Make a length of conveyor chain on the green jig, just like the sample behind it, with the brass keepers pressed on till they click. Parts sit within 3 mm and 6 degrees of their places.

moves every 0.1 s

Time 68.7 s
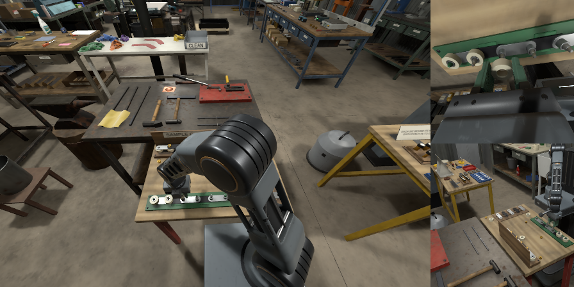C548 R462662322500600500600500504036e506548287

R500517500
R500521500
R500519499
R500516499
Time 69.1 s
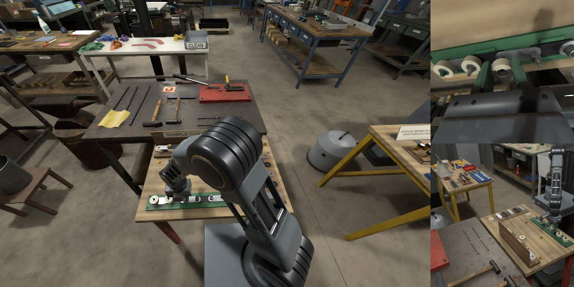C548 R462670322500600500600500504036e502552291

R500513500
R500512500
R500510500
hold
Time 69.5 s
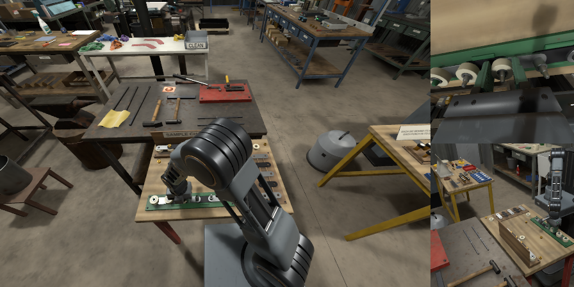C548 R462675322500600500600500504036e499555293

R500501500
hold
hold
R500501500500500500514
R500501500500500500511
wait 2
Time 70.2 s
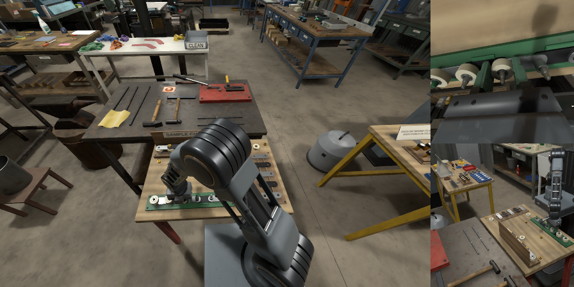C548 R462676322500600500600500504042e499555293

hold
hold
R500494500
R500484500
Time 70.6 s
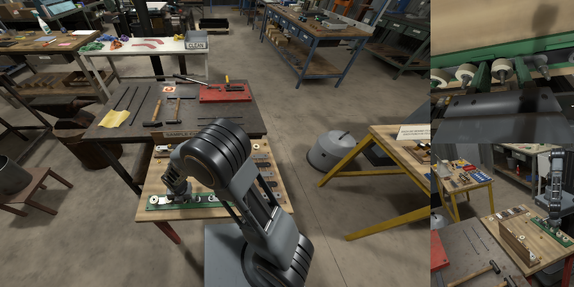C548 R462675322500600500600500504047e499555293

R501471504500500500507
R503459510
R506462525
R510479544
